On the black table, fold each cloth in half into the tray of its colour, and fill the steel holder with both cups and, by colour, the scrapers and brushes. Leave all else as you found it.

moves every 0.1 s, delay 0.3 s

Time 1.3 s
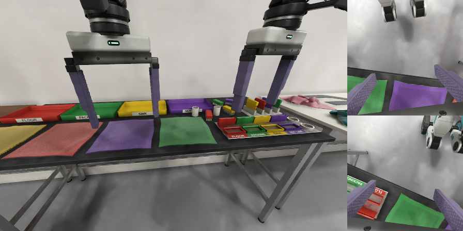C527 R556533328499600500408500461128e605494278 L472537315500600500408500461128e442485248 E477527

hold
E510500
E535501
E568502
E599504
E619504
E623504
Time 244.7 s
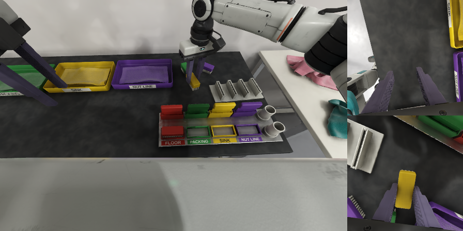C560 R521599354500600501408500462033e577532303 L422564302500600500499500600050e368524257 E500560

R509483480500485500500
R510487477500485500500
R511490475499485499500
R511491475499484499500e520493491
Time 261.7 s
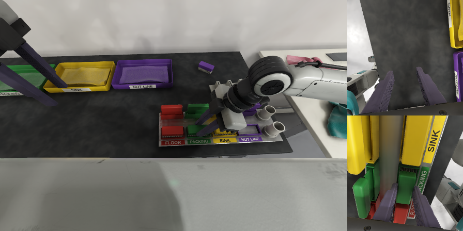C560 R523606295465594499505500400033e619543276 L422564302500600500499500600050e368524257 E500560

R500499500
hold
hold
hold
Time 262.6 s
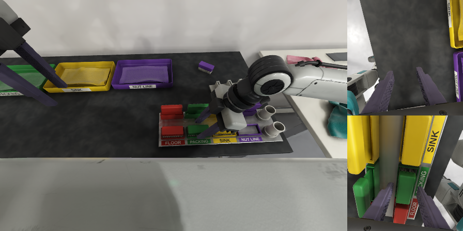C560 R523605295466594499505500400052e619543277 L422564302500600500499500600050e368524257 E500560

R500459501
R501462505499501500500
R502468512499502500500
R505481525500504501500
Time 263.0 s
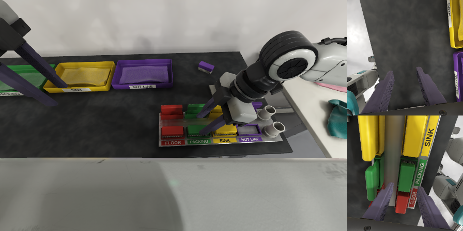C560 R523593295466594499504501400052e619537278 L422565302500600500499500600050e368524257 E500560

R508492536500507501500
R510499542500509501500e499500501
R510500544500509501500e499500502
R510500544501509502500e497500503
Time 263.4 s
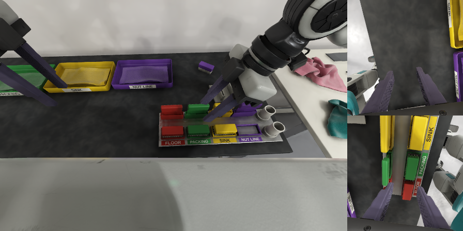C560 R524580301465594500501500400052e618532279 L422565302500600500499500600050e368524257 E500560

R510501544501509502500e496500504
R511501545501509501500
R511501545501508501500
R510502544501508501500
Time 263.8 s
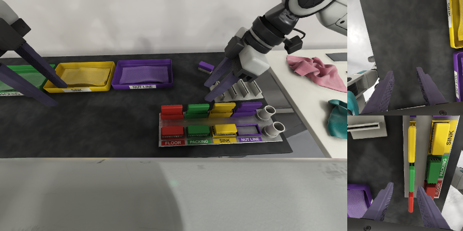C560 R528579320463593504488500401052e617532280 L422565302500600500499500600050e368524257 E500560

R510504543501509501500
R510507543501509501500
R509510544502509501500
R509511544502509501500e486500512
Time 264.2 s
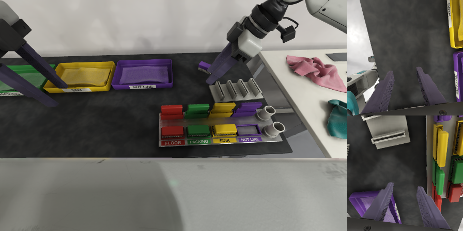C560 R533580339462592509476499403052e613533284 L422565302500600500499500600050e368524257 E500560

R509511543502508501500
R509510543502508501500
R509511543501509501500
R509511544501509501500
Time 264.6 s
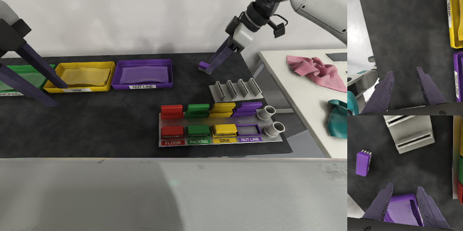C560 R537584358462591514463499407052e607534289 L422565302500600500499500600050e368524257 E500560

R509512543502508501500
R508515537502508500500
R506518530502507500500
R503523518
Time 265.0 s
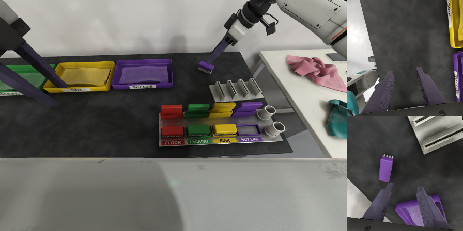C560 R541588377462591519452499412052e597536296 L422564302500600500499500600050e368524257 E500560

R501527508
R501528502
R500524501
R500520500
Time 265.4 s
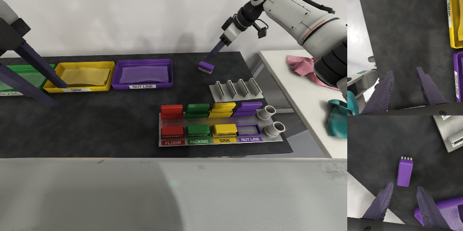C560 R544596390463590524445499417052e586539300 L422564302500600500499500600050e368524257 E500560

R500516500
R500512500e499502500
R500508501
hold
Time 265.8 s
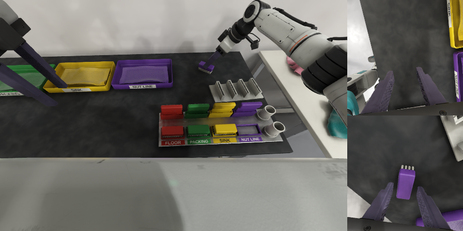C560 R544607390464590524445500417052e584544300 L422564302500600500499500600050e368524257 E500560

hold
hold
R500500500500500500460
R500500500500500500460
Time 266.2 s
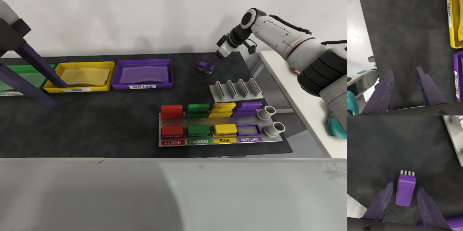C560 R544611390464590525444500417052e584545300 L422565302500600500499500600050e368524257 E500560

R500500500500500500460
hold
R500500500500500500460
hold
hold
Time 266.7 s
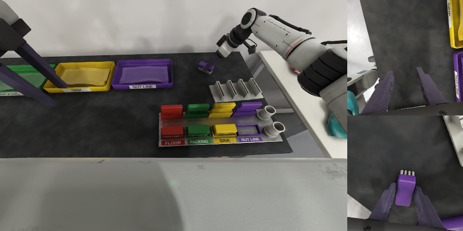C560 R544611390464590525444500417034e584545300 L422565302500600500499500600050e368524257 E500560

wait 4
R500497500
R500494500
R500489499
R500485498
R502481494500499500500
R503479490499497500500
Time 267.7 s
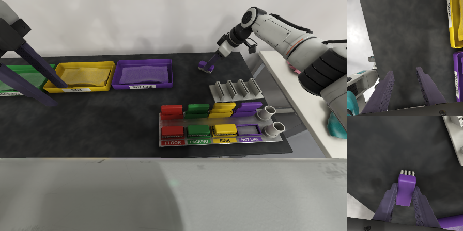C560 R544610390464590525444500417033e584545300 L422565302500600500499500600050e368524257 E500560

R504476486499495500500
R505473483500494501500
R507473477500494501500
R509475472499493500500
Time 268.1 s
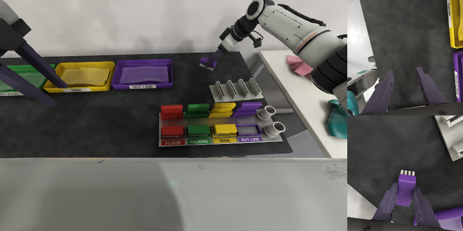C560 R545602388463590524446500416033e588541299 L422565302500600500499500600050e368524257 E500560

R511480468499492500500e529492482
R512485464499491501500e531492479
R513488462499491501500e530495477
R514489461499491500500e527498477
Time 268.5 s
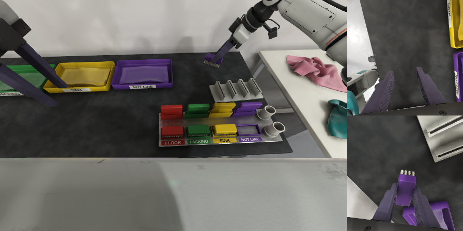C560 R548591378461590521454501411033e599538294 L422565302500600500499500600050e368524257 E500560

R514490461499491500500
R514490461499491500500
R514490461499492501500
R514490460499492500500
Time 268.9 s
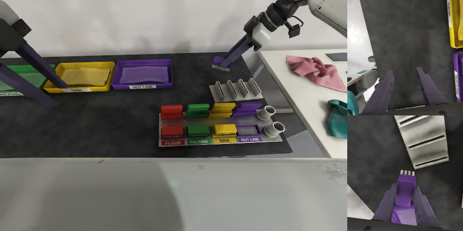C560 R553585362459590516466501406033e613536284 L422565302500600500499500600050e368524257 E500560

R513491460499491500500
R513492461499491500500
R513495460499492501500
R513498459499493501500
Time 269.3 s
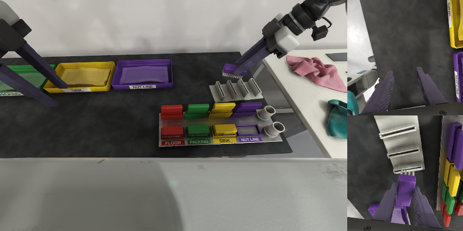C560 R560580345458590511477501403033e623535273 L422565302500600500499500600050e368524257 E500560

R512499459499493500500
R511501459499493500500
R511502459499494500500
R511502460499494500500
